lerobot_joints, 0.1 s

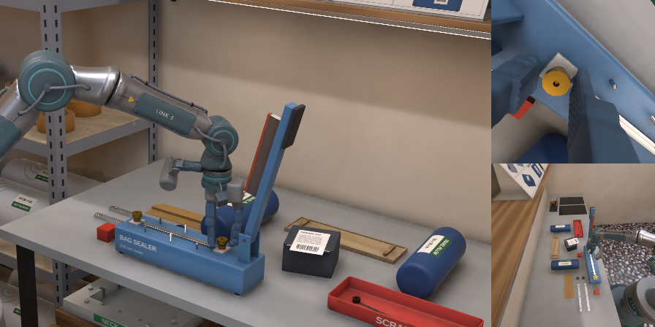R joints 56 35 82 0 63 -67, 376 -516 96, 0 0 -100, -18 98 0, 32. Torso joints 19. Base. Camera -1101 -1032 854, 90 28 -34, 31 -95 4
{"j1.pos": 56.3, "j2.pos": 34.6, "j3.pos": 81.7, "j4.pos": 0.2, "j5.pos": 63.2, "j6.pos": -67.0, "grip.pos": 36, "t1.pos": 19.0, "forward.pos": 0.0, "left.pos": 0.0, "turn_left.pos": 0.0}

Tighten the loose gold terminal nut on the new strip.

{"j1.pos": 56.9, "j2.pos": 34.8, "j3.pos": 81.4, "j4.pos": 0.3, "j5.pos": 63.8, "j6.pos": -92.3, "grip.pos": 36, "t1.pos": 19.0, "forward.pos": 0.0, "left.pos": 0.0, "turn_left.pos": 0.0}
